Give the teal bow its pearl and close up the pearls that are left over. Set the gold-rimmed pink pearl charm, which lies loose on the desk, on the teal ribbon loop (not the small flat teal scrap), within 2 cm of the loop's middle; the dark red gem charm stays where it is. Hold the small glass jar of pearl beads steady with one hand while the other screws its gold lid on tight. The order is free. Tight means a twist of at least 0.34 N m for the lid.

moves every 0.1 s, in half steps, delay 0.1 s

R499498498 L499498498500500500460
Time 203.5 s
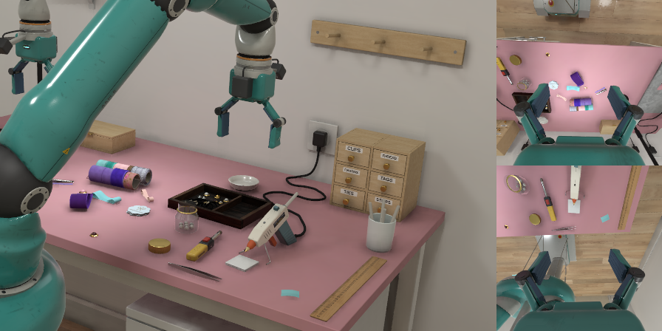C519 R508599573500600500587500451096e471527513 L397598625500600500413500549096e344521580

L503506508502498499460
L507520524503496498460
L512538543508492497500
L517554558514486493500
L519562564521482491500
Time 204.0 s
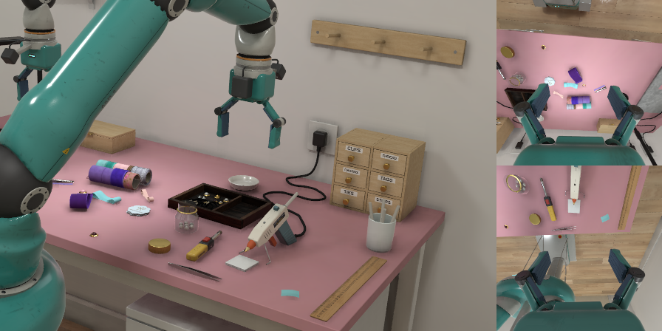C519 R508599573500600500587500451096e471527513 L399604632502600504411500545096e346523583

L520562566522478490500
L521562568525478491460
L519562569526478492460
L519564569526476492463
L520564566526476492500
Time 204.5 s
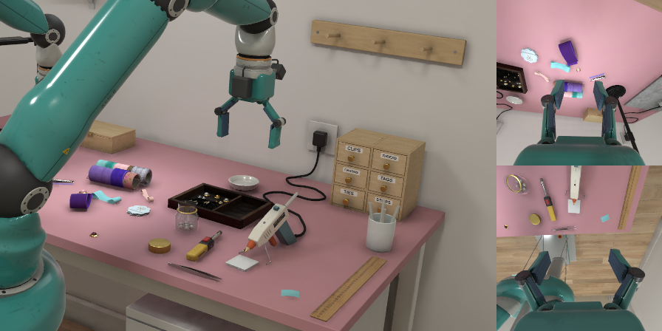C519 R508599573500600500587500451096e471527513 L405625653506596528403500523037e354534595

L518566563527476494500
L517568561528476496500
L516570557527478497500
L514570550523482499500
L512560540519486499500
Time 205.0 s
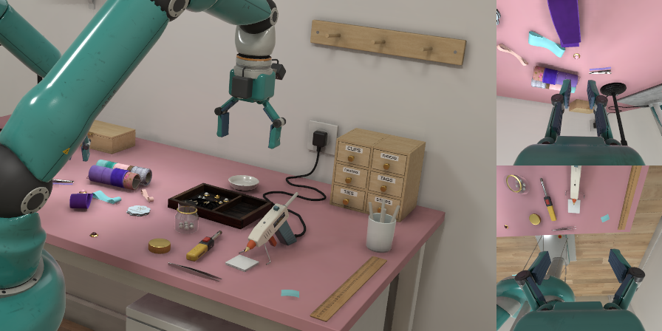C519 R508599573500600500587500451096e471527513 L409642668502588548400500504029e363545603

L510546529513490498500
L504526517
L502508506
R499496498 L500498500
hold
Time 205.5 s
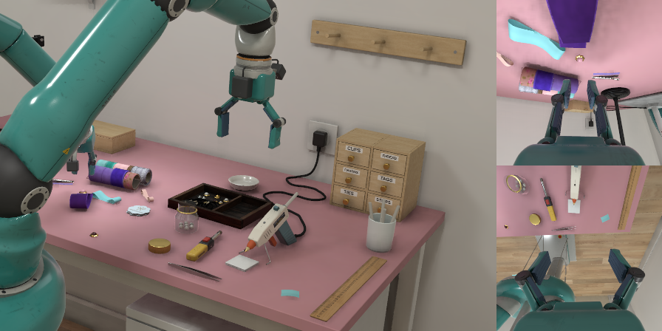C519 R508599573500600500587500451096e471527513 L411652673499584554400500498029e368556607

hold
hold
hold
L499494498
hold
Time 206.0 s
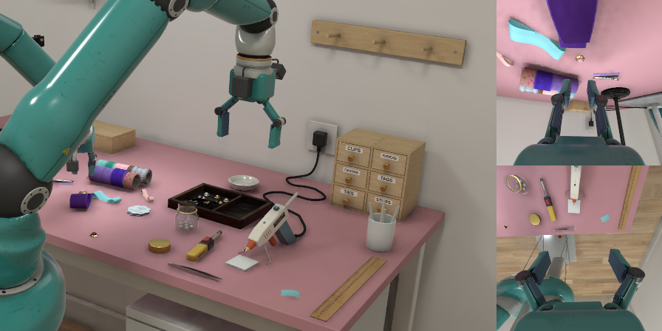C519 R508599573500600500587500451096e471527513 L411652673499584554400500498029e368556607

hold
L499502498
L499520498
L499540498500498500500
L500546500
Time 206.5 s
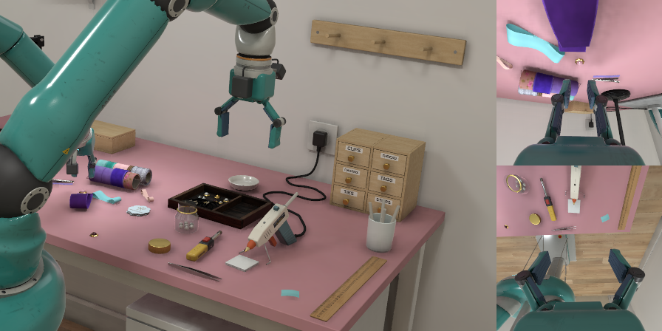C519 R508599573500600500587500451096e471527513 L411656673499584554400500498029e369559608

L500542500
L500530500503500501500
L499520498
L499508498500500500500
hold
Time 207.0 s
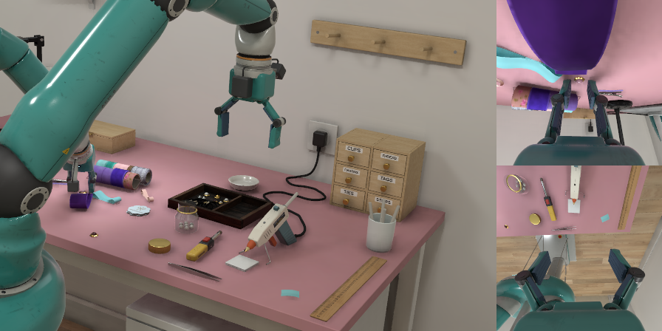C519 R508599573500600500587500451096e471527513 L411663673498583556400500497029e371564610

hold
L499506498498500501490
L499506498500500500490
L499506498500500500490
hold
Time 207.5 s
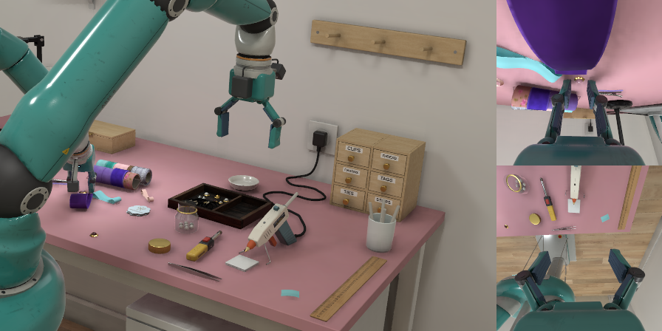C519 R508599573500600500587500451096e471527513 L411663673498583556400500497021e371564610

L499508498497500499494
hold
hold
hold
hold
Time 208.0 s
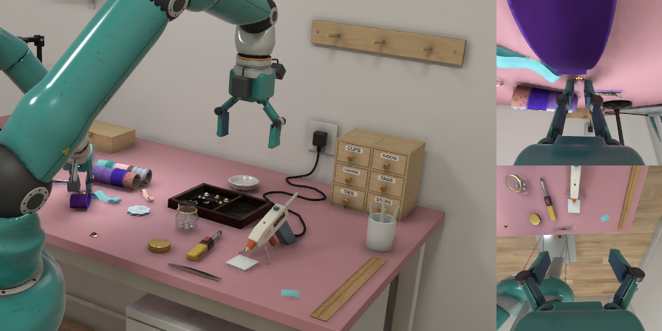C519 R508599573500600500587500451096e471527513 L411663673498583555400500497018e371564610

hold
L499506498
L499502498
L499498498
L499490498
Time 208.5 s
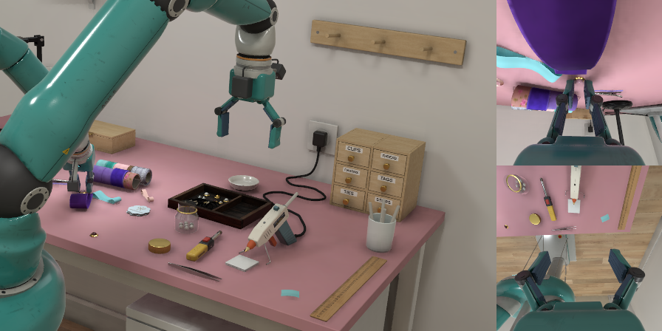C519 R508599573500600500587500451096e471527513 L411663673498584555400500497017e371564610

L501482497498502501500
L501474497496506501500
L503470498493510500500
L505468497490516499500
L508468494487522502500
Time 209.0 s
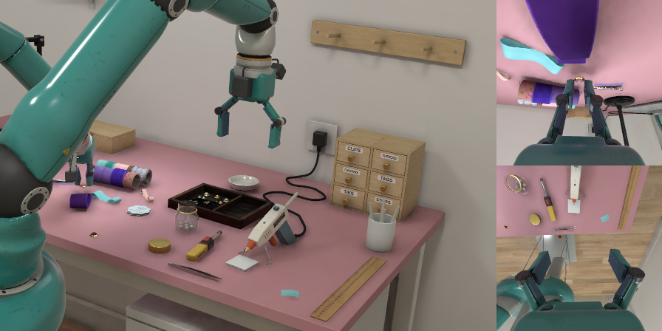C519 R508599573500600500587500451096e471527513 L412657673502586550400500505017e368559609

L514470493482526502500
L521474491482528502500
L525478491483530504500
L528486488482530505500
L530492487482530505500
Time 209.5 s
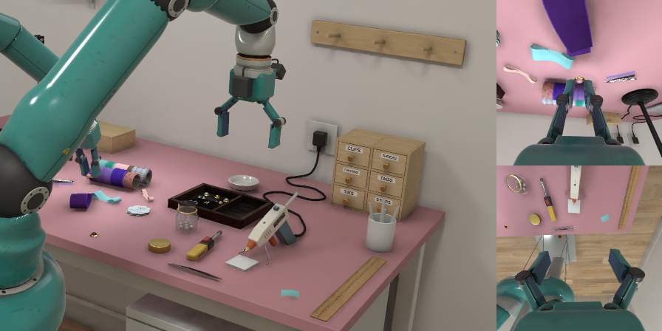C519 R508599573500600500587500451096e471527513 L417651670510594534405499531017e368558608

L530496487483530507500
L527500487484528508500
L526502488484528508500
L522502490486526507500
L518504491488520508500
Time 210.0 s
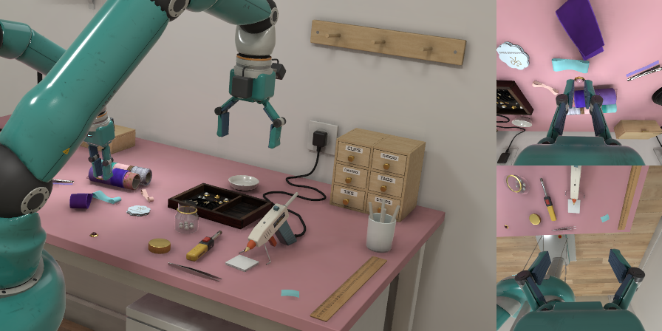C519 R508599573500600500587500451096e471527513 L425652668510598516416500555017e374566609

L514506493493514504500
L513506494497508502500
L509506496
L508504497
L503502498
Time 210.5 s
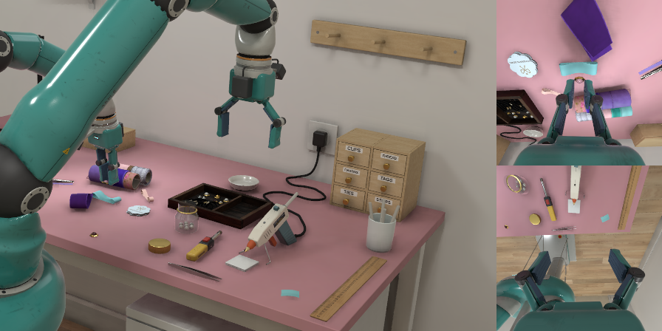C519 R508599573500600500587500451096e471527513 L428654666508599512420500560017e378571609

hold
hold
hold
L499512498
L499526498
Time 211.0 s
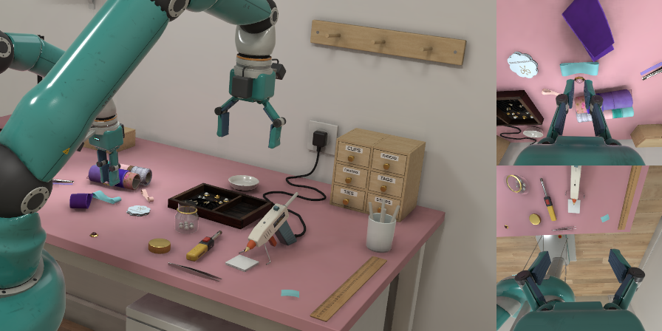C519 R508599573500600500587500451096e471527513 L428655666508599512420500560017e378572609

L499530498
L497526499500502500500
L499520498
L500512500499500498505
L500504500
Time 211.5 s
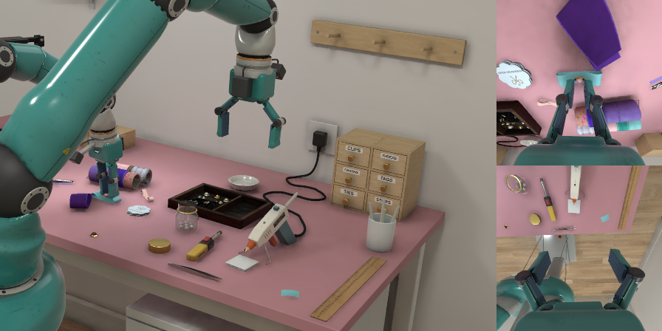C519 R508599573500600500587500451096e471527513 L428662666508599511421500561017e379576610

L499500498500500500500
hold
hold
hold
R491506504500494500500 L499486498
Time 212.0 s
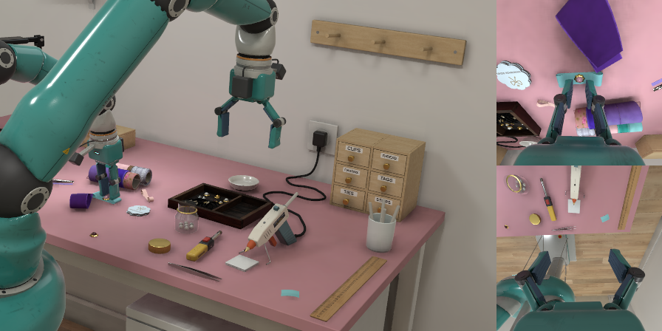C519 R508599573500600500587500451096e471527513 L428663666509599511421500561023e379577610

R481516511500484500500 L499472498502500499500
R471524517500472500500 L501458497501498494500
R463532520500458500468 L504448495495492489540
R456538524502442499500 L512444485487484480540
R453540527502430499500 L520446472476476471540
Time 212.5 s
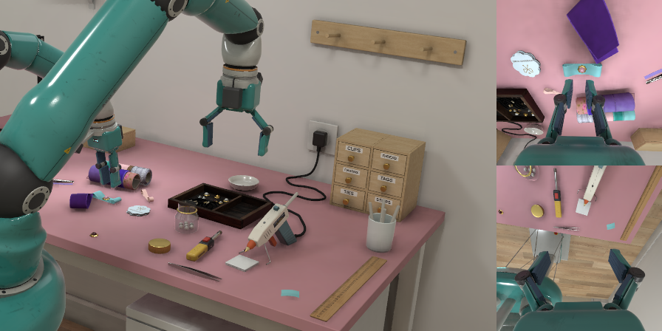C519 R499607578500600500598500483093e469528516 L430652664517598508417509555023e375569610

R453540527500422500500 L529456461465466461540
R453540527500416500500 L536468452453458454500
R456542527500416500500 L541478449443454454500
R456542527501416502500 L542486448438452454500
R453542527501416502500 L543492445433450458500
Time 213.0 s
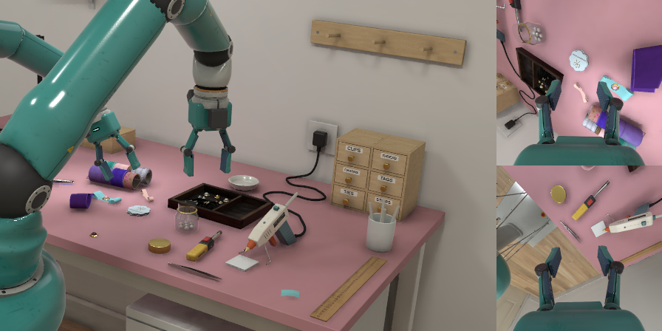C519 R487619586500600500582500557064e468530524 L440645652555581481418557506063e367566612

R454542525500416500500 L544494447430448460500
R456544524502414499500 L542496448429448466500
R458546523502414499500 L541500449427448469500
R459548522500416500500 L541506449426448475500
R462550523500418500500 L539512450427448481500
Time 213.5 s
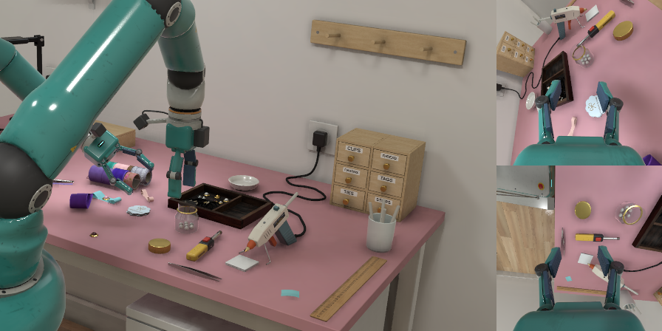C519 R475633593501600500515500599064e466535534 L451645638587543475453555431063e364570615

R466552520501420502500 L535520455429450487500
R469552516501424502500 L531526460434452491500
R474548512500436500500 L526528466446458498500
R481542511502450499500 L519526475458466502500
R486534507503466501500 L514522481472478502500
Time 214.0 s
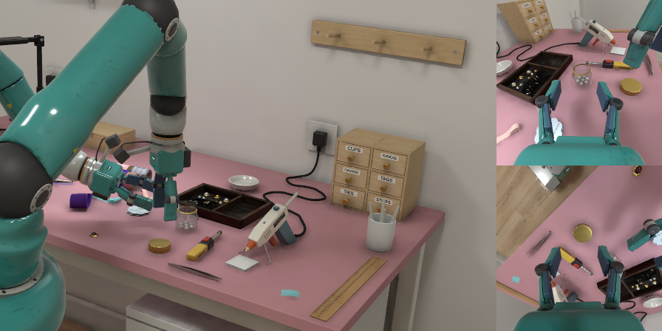C519 R467647598500600500452500588064e464542543 L459652628595529495492507401063e370574614

R491524504501480502500 L510516486484488501500
R496512501500492500500 L504508492493494500500
hold
hold
L499496498
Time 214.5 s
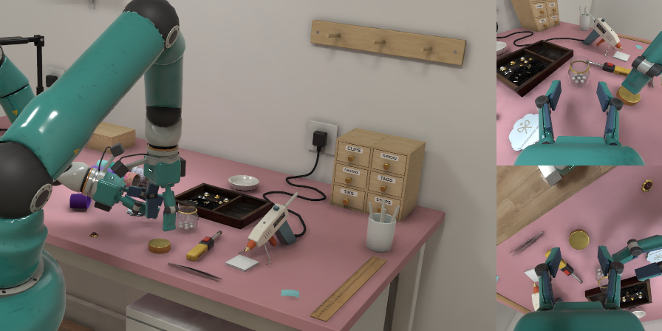C519 R466651598500600500444500583064e464544545 L461655626596529498498500400063e372575613

hold
hold
R499494498
hold
hold
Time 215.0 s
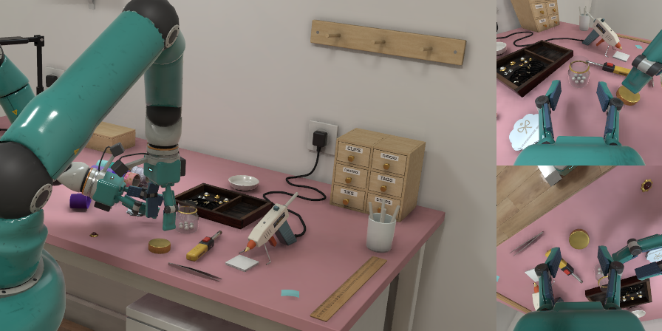C519 R466650598500600500444500583064e464544545 L461655626596529498498500400063e372575613

hold
R499518498 L518510498
R500538500 L535522498
R502548499 L549528498
R502546499 L554526498
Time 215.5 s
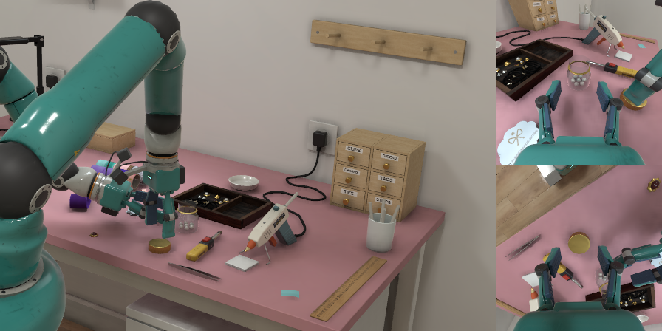C519 R466656598500600500444500583064e465546546 L466658626596529498498500400063e375579613

R499534498 L550518496
R499522498 L542508498
R499510498 L531504499
R500502500 L521502498
hold
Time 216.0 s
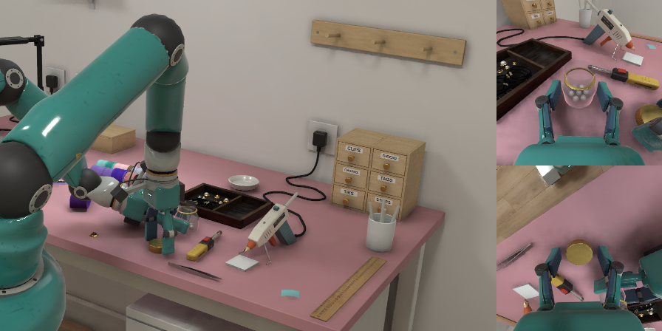C519 R466664598500600500444500583064e466552550 L478663626596529498498500400063e384587609

L502496499
L500496500
hold
R499496498500500500460 L499496498500500500460
R499496498500500500460 L499496498500500500460
R499496498500500500460 L500496500500500500460
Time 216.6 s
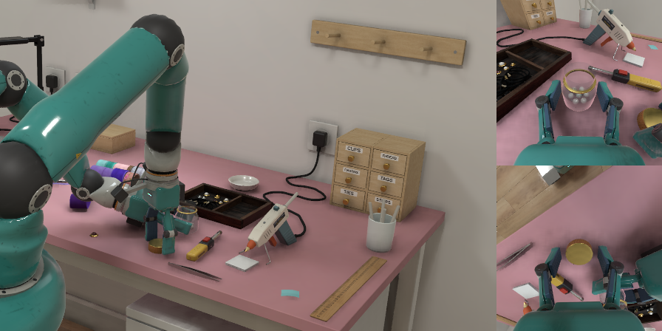C519 R466664598500600500444500583064e466552550 L478663626596529498498500400063e384587609

R500498500500500500460 L500498500500500500460
R500498500500500500460 L499498498500500500490
R499498498500500500490 L499498498500500500490
R499498498500500500490 L499498498500500500490
R499498498500500500490
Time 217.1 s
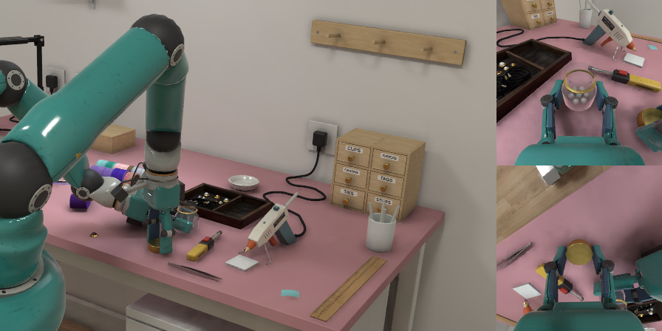C519 R466664598500600500444500583044e466552550 L478663626596529498498500400052e384587609

hold
hold
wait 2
R500476500
R500450500
R499424498
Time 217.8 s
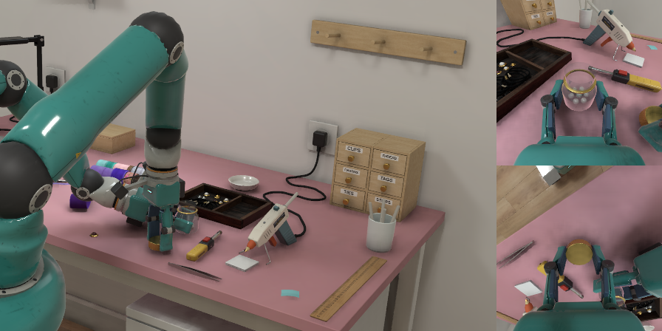C519 R466659598500600500444500583044e466549548 L478663626596529498498500400052e384587609

R501412502
R510418522
R519436547
R529466569
R535492582
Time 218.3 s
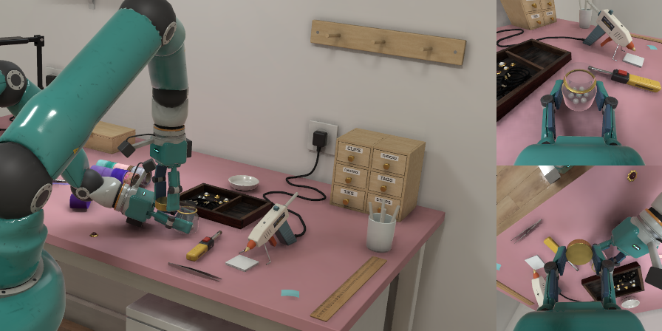C519 R470641608500600500444500583044e463545547 L478663626596529498498500400052e384587609

R535504582
R533504574
R525502555
R516500538
R508498519
